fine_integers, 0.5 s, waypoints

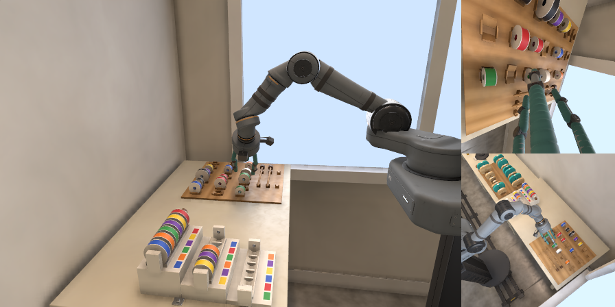R 610 -327 91, 11 -59 -80, 82 -41 41, 66. Base. Camera 435 857 556, 18 -93 -32, -98 -18 -3
61015,-32717,9071,22090,12065,-2584,6616,0,0,0

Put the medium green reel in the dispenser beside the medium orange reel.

61636,-35810,4834,22100,12031,-2613,6616,0,10,1
